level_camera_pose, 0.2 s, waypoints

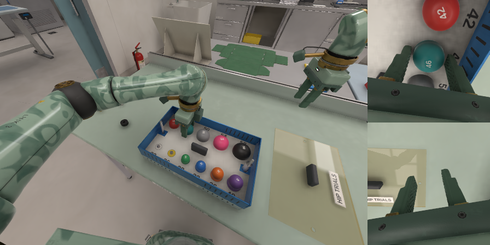R 408 295 355, 1 100 0, 21 0 98, 40. L 17 403 312, -1 100 1, 46 0 89, 54. Base. Camera 457, 0 76 65, 100 0 0
R602574339501600500521500598040 L504601328499600501546500589054 B500500500

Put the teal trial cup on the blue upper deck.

L503596328499600501546500589054
